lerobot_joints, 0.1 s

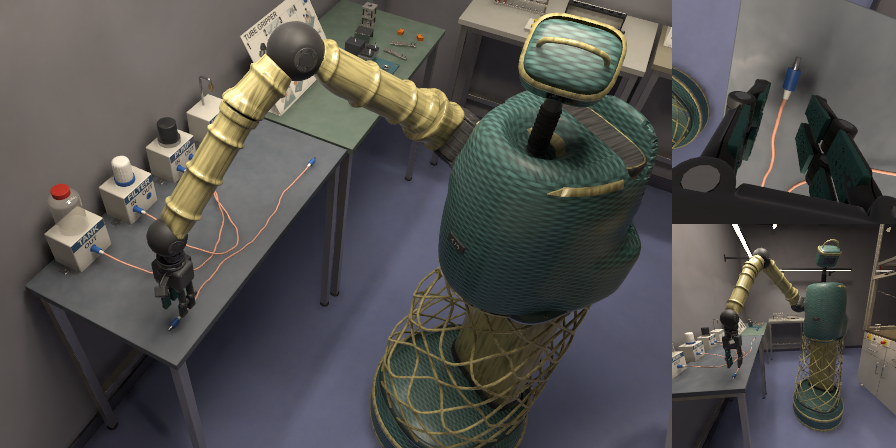R joints 129 8 8 91 -17 -38 -24, 830 -226 70, 4 2 -100, 59 -81 0, 37. Torso joints 661. Camera 932 687 1298, -34 -59 -73, -89 45 5
{"j1.pos": 129.2, "j2.pos": 8.4, "j3.pos": 8.0, "j4.pos": 91.0, "j5.pos": -17.0, "j6.pos": -37.8, "j7.pos": -24.5, "grip.pos": 33, "t1.pos": 660.6}

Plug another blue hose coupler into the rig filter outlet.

{"j1.pos": 129.1, "j2.pos": 8.4, "j3.pos": 8.0, "j4.pos": 91.0, "j5.pos": -17.0, "j6.pos": -37.6, "j7.pos": -24.5, "grip.pos": 31, "t1.pos": 660.6}
